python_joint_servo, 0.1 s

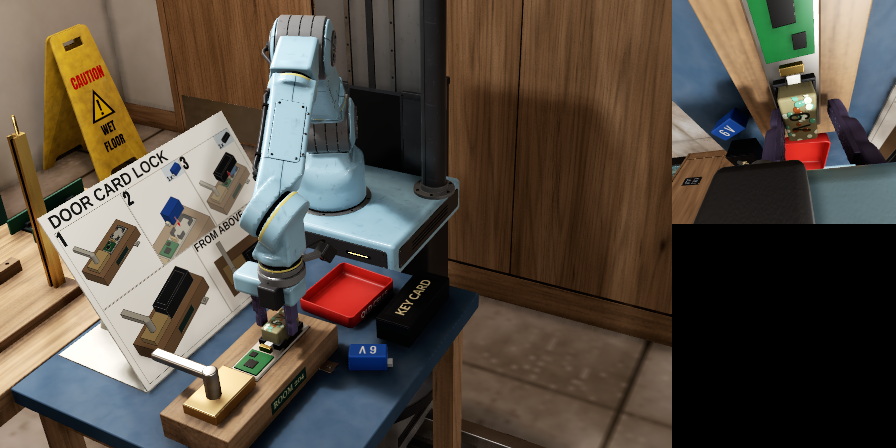R joints -28 43 -5 78 -14 69 2, 603 260 852, -1 1 -100, 2 -100 -1, 44. Torso joints 400. Camera 1418 889 1626, -72 -47 -51, -51 86 -6
arm.servo_j([-0.493, 0.758, -0.087, 1.364, -0.251, 1.205, 0.042])
arm.gripper.move(0.044)
torso.move(0.400)

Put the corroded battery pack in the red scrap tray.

arm.servo_j([-0.499, 0.757, -0.091, 1.366, -0.256, 1.200, 0.048])
arm.gripper.move(0.004)
